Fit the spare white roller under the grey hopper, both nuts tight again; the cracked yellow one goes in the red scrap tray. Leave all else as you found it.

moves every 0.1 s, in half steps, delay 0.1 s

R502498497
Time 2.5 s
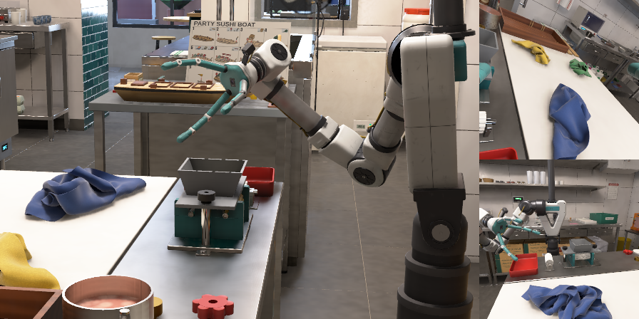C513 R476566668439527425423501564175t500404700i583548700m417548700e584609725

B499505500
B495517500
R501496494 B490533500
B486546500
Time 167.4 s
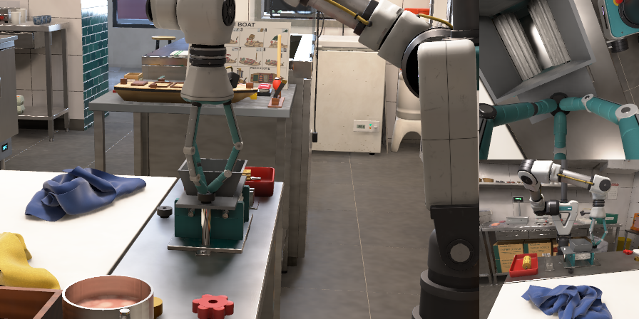C513 R487585573499600500543500410006t500490699i508503699m493506699e514493655

R503516499t500496501i501509502m493498502
R503516499501506498500m492499502
Ri502509502
Ri503509502m492499502
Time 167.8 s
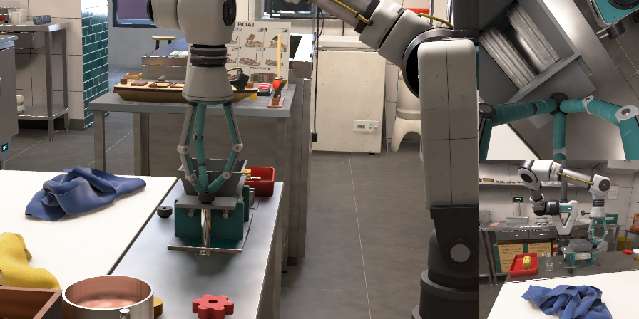C513 R487585573499600500529500404006t500489699i507505699m492505699e515491655

R503516499501520498500i504508502
R503516499500552500500t500496502i505508502
R503516499500566500500i506507502m492500502
R503516499500550500500i506506502
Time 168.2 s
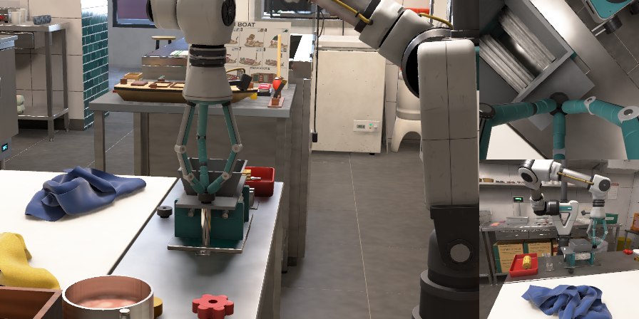C513 R487585573499600500513500401008t500489699i508507699m491505699e515490654

hold
Ri505505502m493500502
Rt500495502i505504503
hold
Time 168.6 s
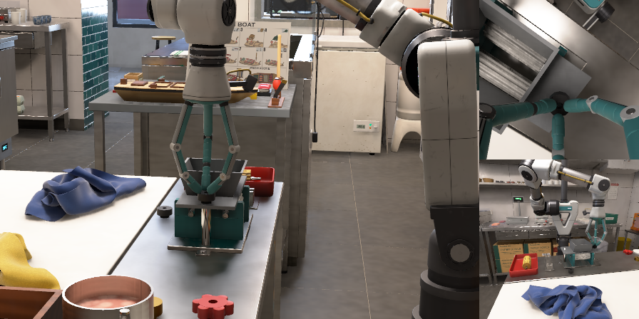C513 R487585573499600500498500400011t500489699i509508699m488504699e516488654

R505514498i505503503m494501503
R505500498
R504482500501498498500t500491502i509505503m492504502
R504454505500490504500t500485502i515508502m487507502
R503428511499478511500t500485500i517508500m486509500
R503426536498458524500t500492498i508503498m494506498
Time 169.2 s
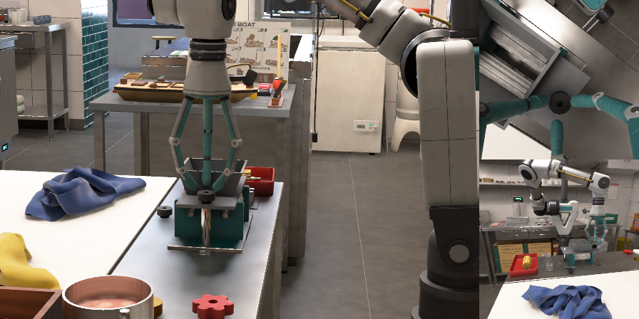C513 R487581574498600500501500400036t500476702i520514702m478510702e517487654

R501442560497442535500t500499498i501499498m500503498
R497466576495438545500
R497482580495442550500
R495490591503440548500i499499500
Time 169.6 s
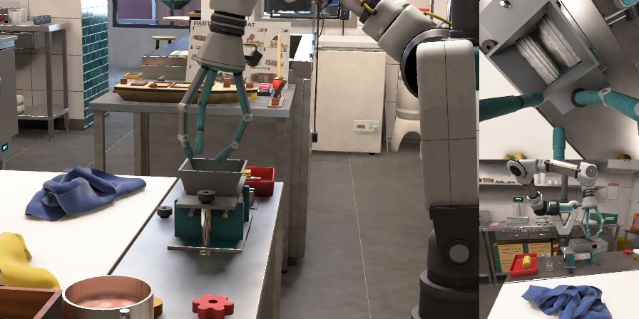C513 R485572583479598493531500405044t500472700i525515700m475514700e525482668

R491494603513434542500e574518623
R484496615527430522500e560530606
R479500616537428502500e541538582
R477504611541432493500e527540563
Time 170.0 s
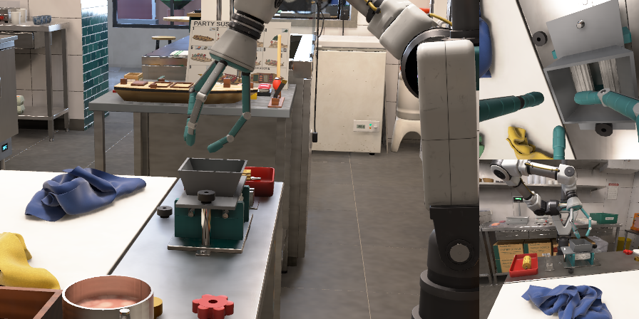C513 R482570601462592488563516424043t500473700i524514700m475514700e537483689

R478508598538438494500
R487512573528450499500
R495514550520462504500
R500510525511476504500
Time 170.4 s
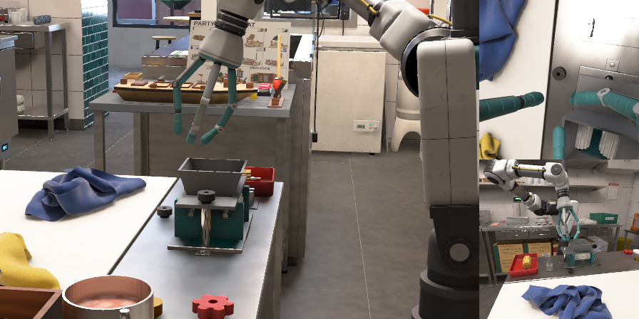C513 R479572617467594495585527454043t500473700i524514700m475514700e541489698

hold
R500500500
hold
hold
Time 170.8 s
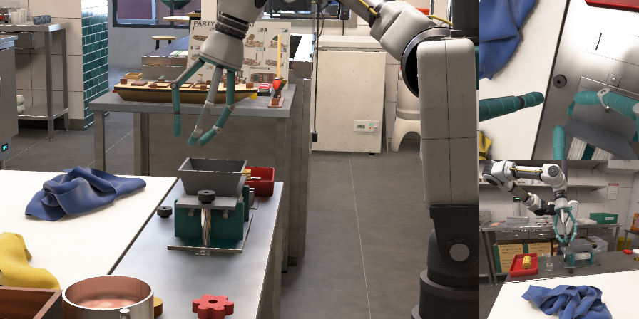C513 R479573619466594495588529462043t500473700i524514700m475514700e543491700

hold
R491490495501500498500
R478484495502500492500
R450494491503500483500
R431518489502500476500
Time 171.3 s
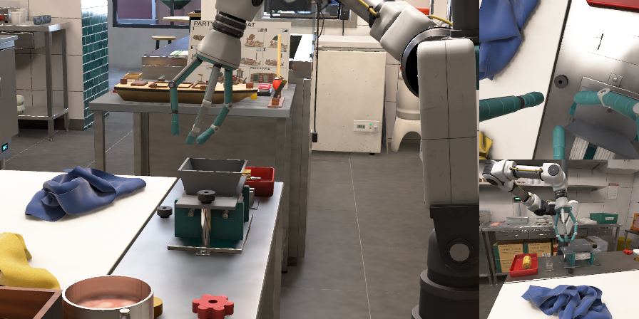C513 R477572619468595496588528462043t500473700i524514700m475514700e542491699

R432560487503500470500
R446596491504500468500
R469620494504500468500e429564459
R481628497504500472500
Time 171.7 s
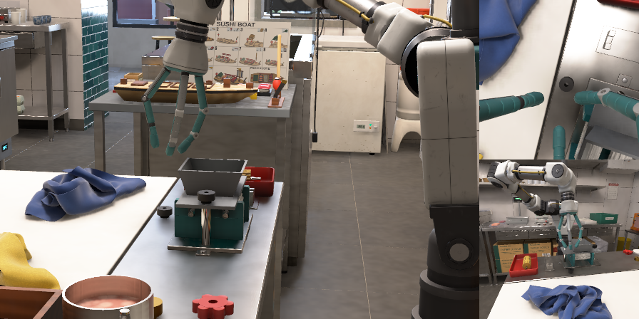C513 R468580618484599498591514462043t500473700i524514700m475514700e530497692

R493620496503500479500
R497606496502500485500
R499580497
R501556498
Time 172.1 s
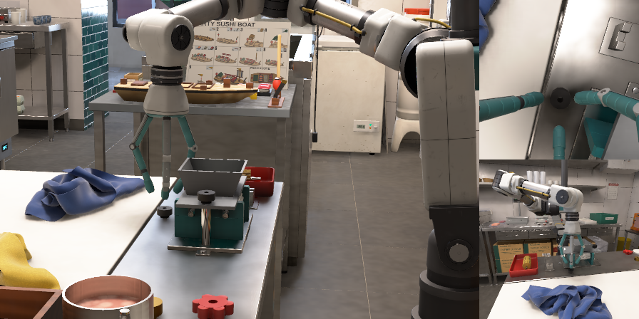C513 R466601618498600500593501462043t500473700i524514700m475514700e521507686

R501530498
hold
hold
Rt500503500i497498500m503498500
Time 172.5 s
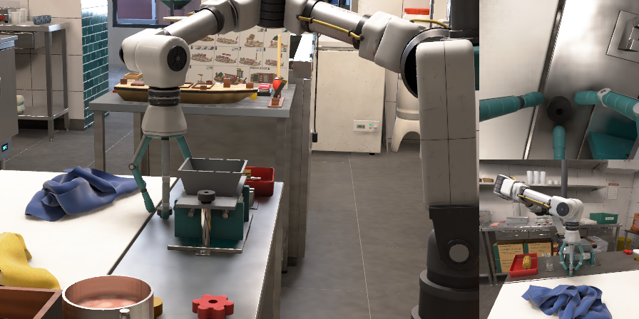C513 R466608618500600500593500462043t500473700i524514700m475514700e519512685

Rt500508500i492496500m508496500
Rt500503500i498499500m502499500
Rt500506499i493496498m507496498
Rt500502500i498498500m502498500
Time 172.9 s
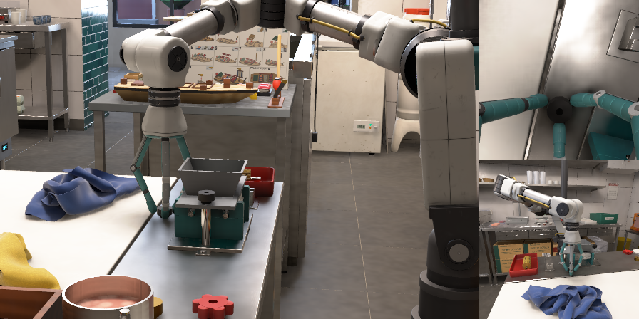C513 R466609618500600500593500462031t500478700i518511700m481511700e519512686

Rt500504500i496498500m504498500
Ri497499499m503499499
Rt500508497i489494496m511494496
Rt500514495i482489493m518489493
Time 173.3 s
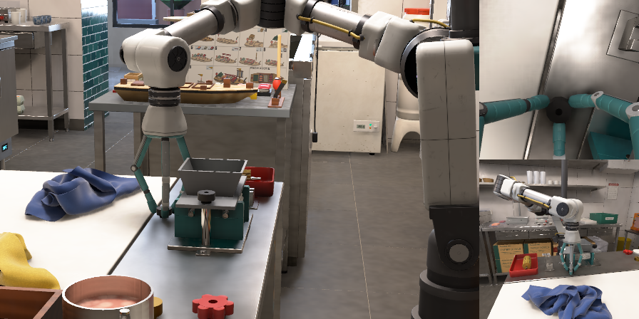C513 R466608618500600500593500462027t500480700i517510700m483510699e519511686

Rt500515494i481488492m519488492
R501496498t500514495
R501484498
R501468498m519489493
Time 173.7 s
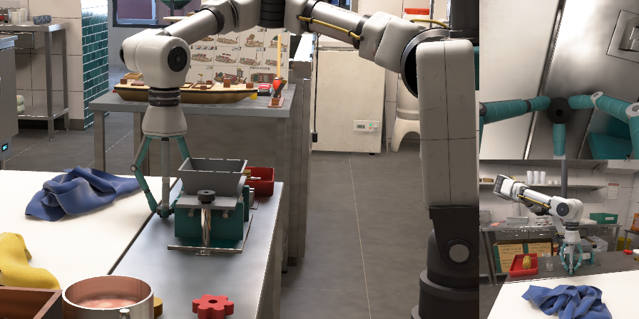C513 R466608618500600500593500462024t500482698i515509699m484509699e519512686

R502458497
R504456497
R502468497
hold
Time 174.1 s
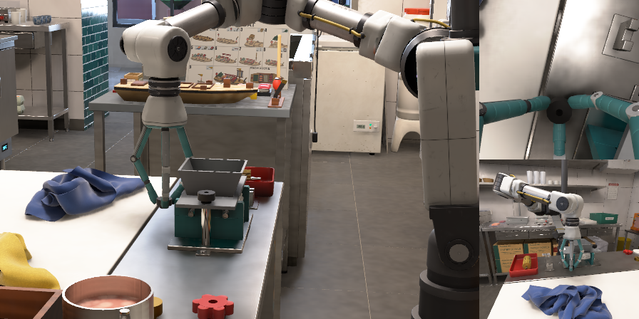C513 R466603618499600500593500462024t500482698i515509699m484510699e520509686

hold
hold
R503484499501490498500
R503470499501478498500
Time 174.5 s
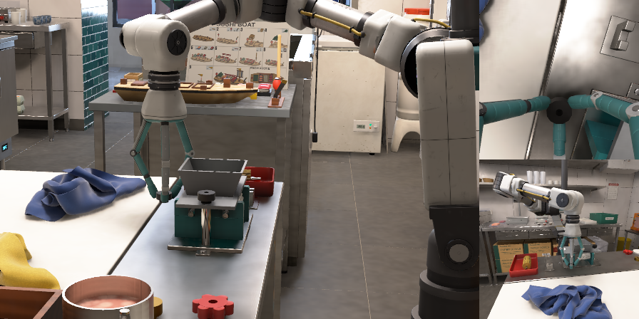C513 R466601618500600500593500462024t500482698i515509699m484510699e520508686

R502442497502458501500
R502420497500442500500
R502394497500424500500e517464503
R502380497500410500500
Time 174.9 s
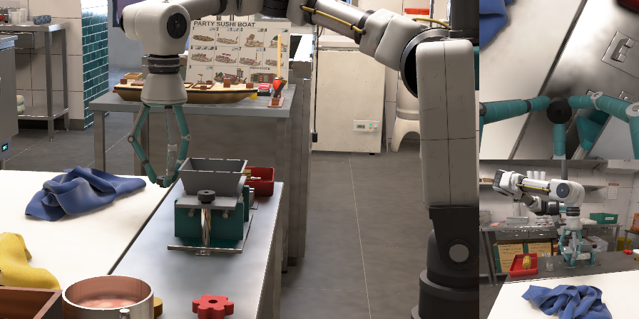C513 R466592618500600500599500486024t500482698i515509699m484510699e521506686

R504370497502402501500
R506368497502396501500
R515370497501392498500
R525372496501386498500
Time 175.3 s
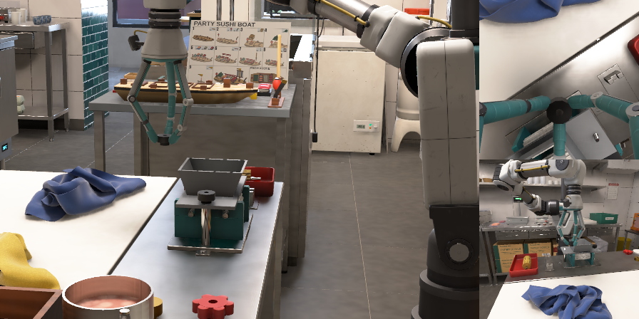C513 R466570618499600500591501542024t500482698i515509699m484510699e524499686

R544384495501380498500
R562400495500376500500e525478516
R587438496500378500500t500513496i480489492m519489492e530492533
R604480494500380500500e529510543
